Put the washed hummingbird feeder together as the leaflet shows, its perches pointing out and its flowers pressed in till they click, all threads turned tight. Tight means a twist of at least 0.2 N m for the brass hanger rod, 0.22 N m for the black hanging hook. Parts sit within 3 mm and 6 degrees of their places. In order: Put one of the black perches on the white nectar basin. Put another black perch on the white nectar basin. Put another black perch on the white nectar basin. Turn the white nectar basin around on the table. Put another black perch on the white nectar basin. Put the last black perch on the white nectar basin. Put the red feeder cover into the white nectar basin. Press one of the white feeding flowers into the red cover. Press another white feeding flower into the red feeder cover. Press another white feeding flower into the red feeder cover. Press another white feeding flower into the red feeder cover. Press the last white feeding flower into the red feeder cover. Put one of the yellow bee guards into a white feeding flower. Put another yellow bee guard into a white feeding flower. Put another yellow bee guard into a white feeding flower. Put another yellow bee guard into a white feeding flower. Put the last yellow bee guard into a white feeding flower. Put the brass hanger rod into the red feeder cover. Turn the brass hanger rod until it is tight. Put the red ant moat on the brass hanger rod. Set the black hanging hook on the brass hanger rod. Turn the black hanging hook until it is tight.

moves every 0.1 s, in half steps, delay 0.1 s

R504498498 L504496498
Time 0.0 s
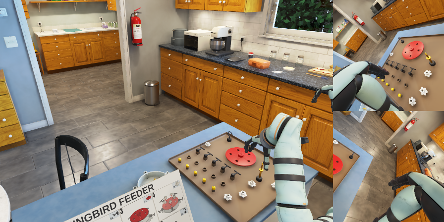C527 R668605469500600500474500596080t513490603i518589604m503590605e742592454 L578625407500600500526500403081t513510603i518411604m503410605e582635335

B500498503
B500492509
B500484518
B500477528
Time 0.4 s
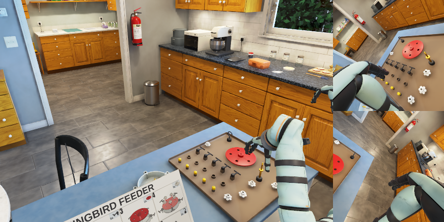C527 R667605468501600500471500596080t513490603i518589604m503590605e743592456 L580626404501600500529499404081t513510603i518411604m503410605e587635332

B500469537
B500462545
B500456553
R503496500 L503496500 B501450560
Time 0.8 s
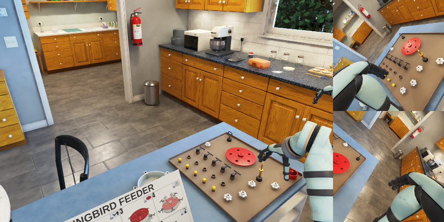C527 R669605466500600500458500591080t513490603i518589604m503590605e745592464 L591625391501600500542500409081t513510603i518411604m503410605e607635320

B502445566
B502441571
B502438574
B502436577
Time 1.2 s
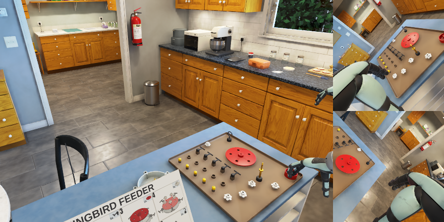C527 R672605463500600500440500580080t513490603i518589604m503590605e746592478 L612625373500600500560500420081t513510603i518411604m503410605e642635308

B502434579
B503434580
B503435579
B502436577
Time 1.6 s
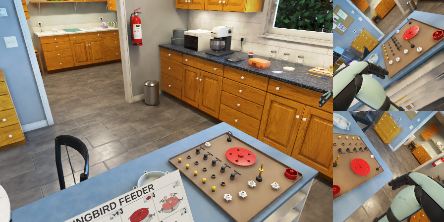C527 R675604461500600500422500563080t513490603i518589604m503590605e744592493 L639625359500600500578500437081t513510603i518411604m503410605e685635303

B502438573
B502441569
B501446565
B501451560
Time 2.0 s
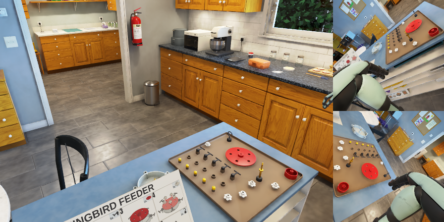C527 R680605460500600500409500542080t513490603i518589604m503590605e739592505 L669625352500600500591500458081t513510603i518411604m503410605e722635307

B501456552
B500463544
B500470536
B500477527
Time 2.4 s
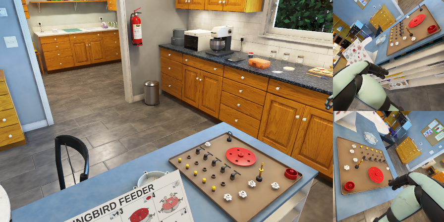C527 R681605460500600500405500531080t513490603i518589604m503590605e734592513 L684625351500600500595500469081t513510603i518411604m503410605e746635314

B500485518
B500493509
hold
hold
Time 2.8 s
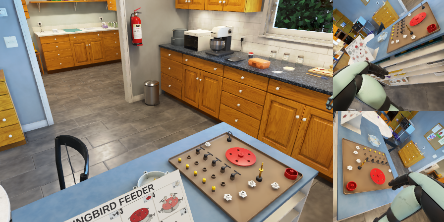C527 R682605459500600500404500528080t513490603i518589604m503590605e733592514 L688625351501600500596500472081t513510603i518411604m503410605e752635317

hold
hold
hold
hold
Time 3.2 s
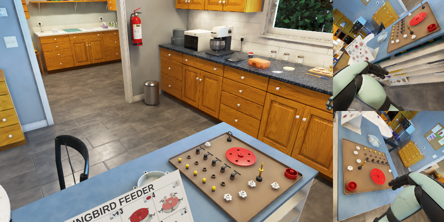C527 R682605459500600500404500528080t513490603i518589604m503590605e733592515 L688625351501600500596500472081t513510603i518411604m503410605e751635317

hold
hold
B500499501
B502496502
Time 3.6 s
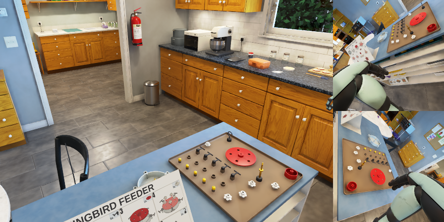C527 R682605459500600500404500528080t513490603i518589604m503590605e733592515 L688625351501600500596499472081t513510603i518411604m503410605e752635317

B504493503
B505489505
B506485507
B508482508
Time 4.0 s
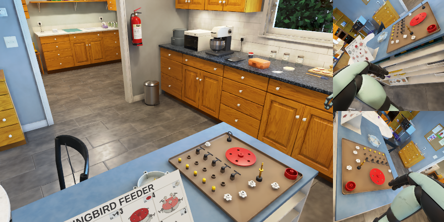C527 R681605463500600500404500526080t513490603i518589604m503590605e731592519 L688626354501600500596499473081t513510603i518411604m503410605e753635321

B510479510
B511476512
B513473513
B514469514
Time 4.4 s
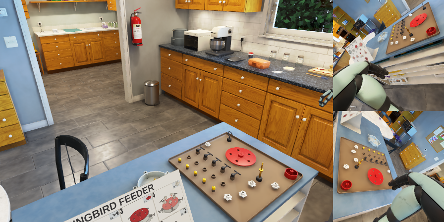C527 R678605470500600500403500523080t513490603i518589604m503590605e727592528 L690625362501600500597500477081t513510603i518411604m503410605e755635331

B515466516
B517464517
B519461519
B520457520
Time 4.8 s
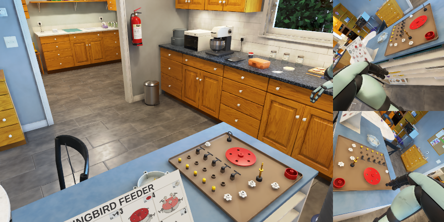C527 R674604481500600500402500518080t513490603i518589604m503590605e719592542 L691625374500600500598500482081t513510603i518411604m503410605e758635347

B521455521
B523453523
B524450524
B524448525
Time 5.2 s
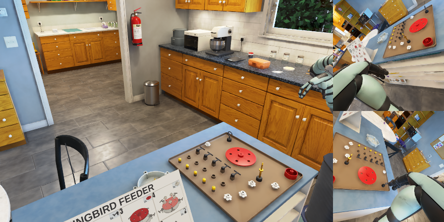C527 R667605495500600500401500511080t513490603i518589604m503590605e708592559 L692625390500600500599500489081t513510603i518411604m503410605e760635367

B526446525
B527444526
B528442528
B528440529
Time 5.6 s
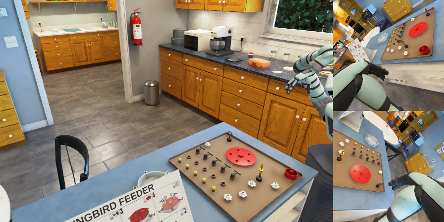C527 R658605512500600500400500503080t513490603i518589604m503590605e694592578 L691625408500600500600500497081t513510603i518411604m503410605e762635391

B529439529
B530438530
B531436530
B532435531
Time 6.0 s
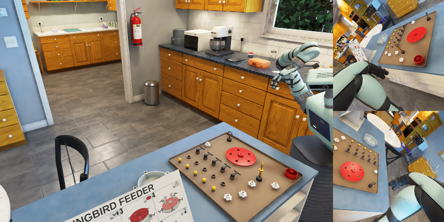C527 R647604529500600500400500493080t513490603i518589604m503590605e676592598 L689625429500600500600500506081t513510603i518411604m503410605e761635419

B532435531
B532434531
B532433532
B532433532
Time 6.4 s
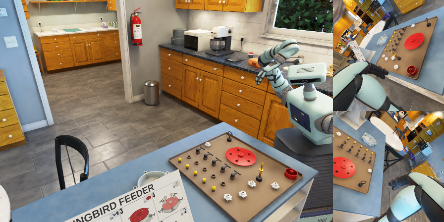C527 R633605546500600500401500484080t513490603i518589604m503590605e655592618 L685625451500600500599500516081t513510603i518411604m503410605e757635447

B533433532
B533432532
B532433532
B532434532
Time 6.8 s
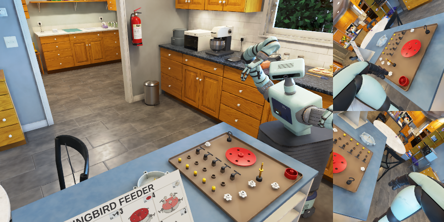C527 R616605562500600500403500474080t513490603i518589604m503590605e631592636 L678625472500600500597499526081t513510603i518411604m503410605e750635476

B532434532
B532434531
B531435531
B531437530
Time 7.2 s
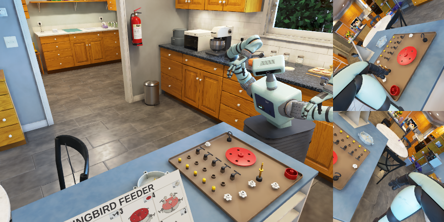C527 R599605576500600500406500465080t513490603i518589604m503590605e607592650 L669625493500600500594500535081t513510603i518411604m503410605e741635503

B530438529
B529440529
B529441529
B528442528
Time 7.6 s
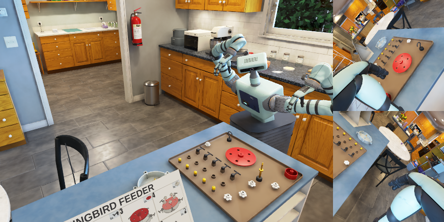C527 R583604587500600500410500456080t513490603i518589604m503590605e583592662 L660625510500600500590500544081t513510603i518411604m503410605e730635528

B526444526
B525446525
B525449525
B524451524
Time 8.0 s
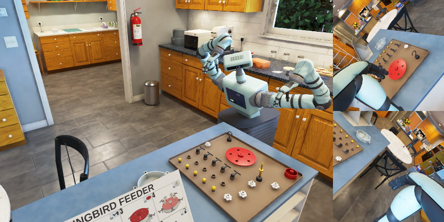C527 R567604596500600500414500449080t513490603i518589604m503590605e562592670 L650625526500600500586500551081t513510603i518411604m503410605e718635548

B522453522
B521456521
B520459520
B518461518
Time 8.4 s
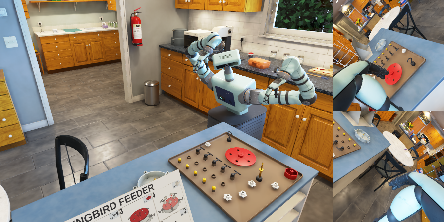C527 R553605602500600500417500444080t513490603i518589604m503590605e543592676 L640625537500600500583500556081t513510603i518411604m503410605e708635564

B516464517
B515467516
B514470514
B513473512
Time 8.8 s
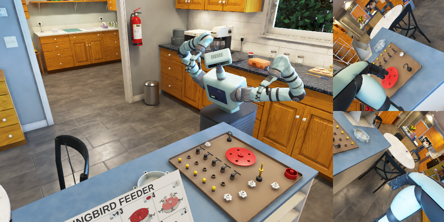C527 R543605606500600500420500440080t513490603i518589604m503590605e529592680 L633625546500600500580500560081t513510603i518411604m503410605e699635576

B511477511
B509480510
B508483508
B506487506
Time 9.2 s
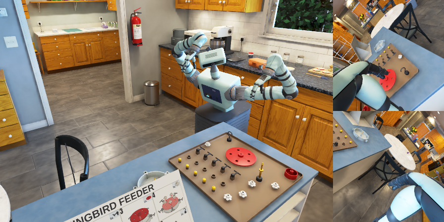C527 R536605608500600500422500437080t513490603i518589604m503590605e521592681 L628625551500600500578500563081t513510603i518411604m503410605e693635583

B504490505
B503493503
hold
B502498502
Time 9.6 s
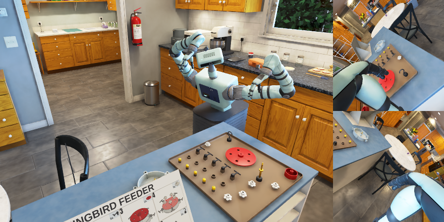C527 R534605609500600500423500437080t513490603i518589604m503590605e518592682 L627625552500600500577499563081t513510603i518411604m503410605e691635585

B506496505
B512492509
B518488514
B523484518
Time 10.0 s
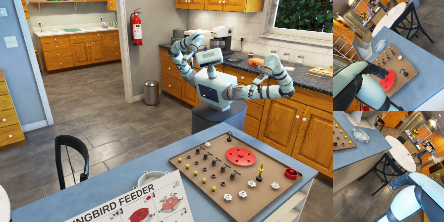C527 R531604606500600500424500434080t513490603i518589604m503590605e511592679 L625625552500600501576500565081t513510603i518411604m503410605e688635587

B528481522
B533478526
B538474529
B542471533
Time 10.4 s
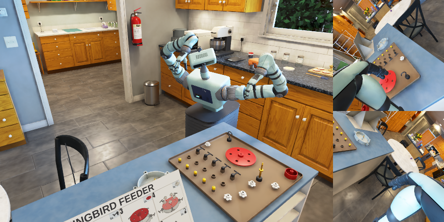C527 R521604598500600500430500429080t513490603i518589604m503590605e496592669 L619625551500600501570500571081t513510603i518411604m503410605e678635591

B546469536
B550467538
B553465540
B555464543
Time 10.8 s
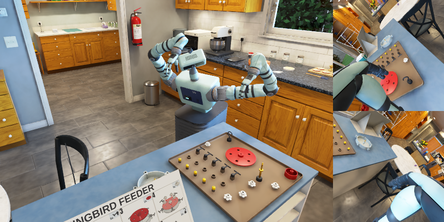C527 R506605584500600500439500421080t513490603i518589604m503590605e473592652 L609625550500600500562500579081t513510603i518411604m503410605e664635596

B557463544
B559462545
B560461545
B560461546
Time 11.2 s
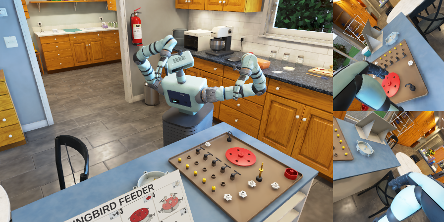C527 R491605566500600500450500413080t513490603i518589604m503590605e450592628 L598625546500600500550500587081t513510603i518411604m503410605e646635599

B559461546
B558462544
B557463543
B554464542
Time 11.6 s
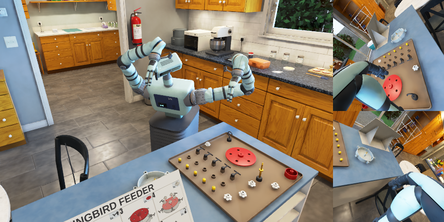C527 R479605545500600500463500407080t513490603i518589604m503590605e429592602 L587625541500600501538500593081t513510603i518411604m503410605e628635600

B552466540
B549468537
B545470535
B541473532
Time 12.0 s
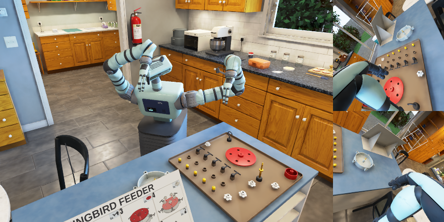C527 R471605527500600500474500404080t513490603i518589604m503590605e415592577 L579625535500600501526499596081t513510603i518411604m503410605e613635599

B537476528
B532478525
B526481521
B521485516
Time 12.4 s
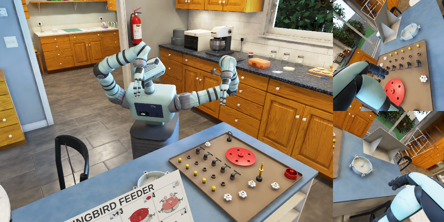C527 R467605514500600501481500402080t513490603i518589604m503590605e408592560 L574625531500600501519499598081t513510603i518411604m503410605e603635598

B516490512
B510493508
hold
hold
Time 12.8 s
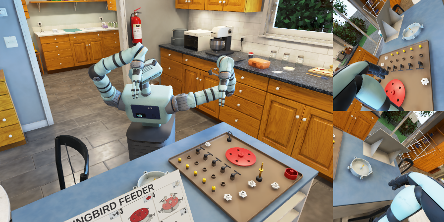C527 R466605510500600501484501401080t513490603i518589604m503590605e405591555 L573626529500600501516499599081t513510603i518411604m503410605e599635597

hold
hold
hold
hold
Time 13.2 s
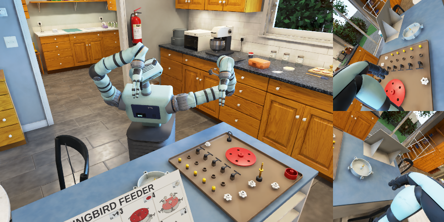C527 R466605510500600500484500401080t513490603i518589604m503590605e405592554 L573625529500600501516499599081t513510603i518411604m503410605e599635597

hold
hold
hold
R498486506e502482514 L498486506e499482512
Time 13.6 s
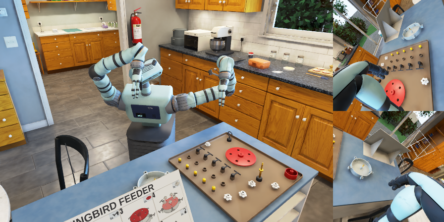C527 R466605511500600500484500401080t513490603i518589604m503590605e405592555 L573625529500600501516500599081t513510603i518411604m503410605e599635597

R498468509497500500500e504452535 L498470509497500500500e496454529
R499450514e507434545 L499452512e497434535
R498442513e511432543 L499442512e500432520
R498446503e512438534 L499444504e504442501
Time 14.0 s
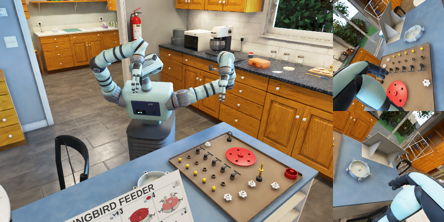C527 R466595513499600499484499401080t513490603i518589604m503590605e406578564 L573616531500600499516501599081t513510603i518411604m503410605e598622603

R498458496e509448522 L498456496e508452496
R498464493e507452518 L498462493e507456498
R496468495e506454515 L495466496e506458499
R495480496501500498500e503460510 L496476499501500498500e506462502
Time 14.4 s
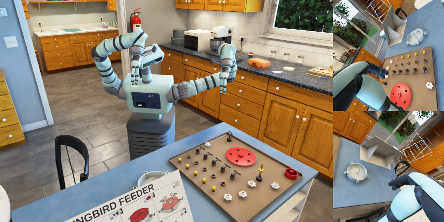C527 R466586511499600500484499401080t513490603i518589604m503590605e408567570 L573608530499600500516500599081t513510603i518411604m503410605e600612603

R497494498e500480503 L496490499
R497500498
R497500498 L498498499
hold
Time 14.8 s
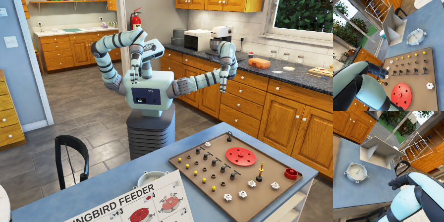C527 R466587510500600500484500401080t513490603i518589604m503590605e408564570 L573607529500600501516499599081t513510603i518411604m503410605e600609603

hold
hold
R496496505501504496500
R494502498505510486500
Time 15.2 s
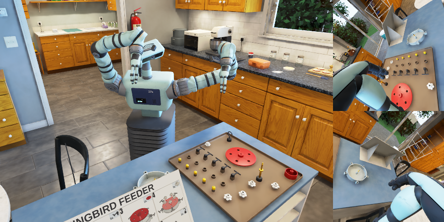C527 R466586510501600501483501402080t513490603i518589604m503590605e407564570 L573607530500600500516500599081t513510603i518411604m503410605e600610604

R487510490511520476500
R479516484516530465500
R474518481521542456500e461536461
R465520477527554447500e453546455 L498496503
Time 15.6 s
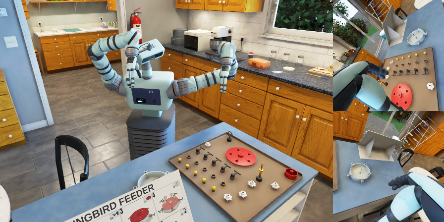C527 R464590507528596509463519409080t513490603i518589604m503590605e401569564 L573607529500600500516500599081t513510603i518411604m503410605e600609603

R453524470534564441500e445554457
R441530466542576437500e437564458
R424534461549588437500e430574463
R408538459557596437500e425582469
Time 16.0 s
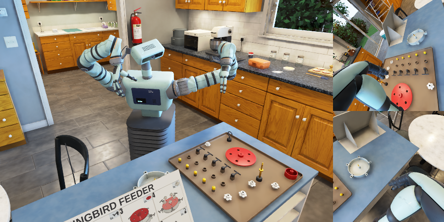C527 R450597497577564501442572462080t513490603i518589604m503590605e386583555 L573607529500600500516500599081t513510603i518411604m503410605e600610604

R391546462567602440500e422588481
R374554468575608443500e420590490
R361562479583610449500e419594502
R350570493589610454500e422594517
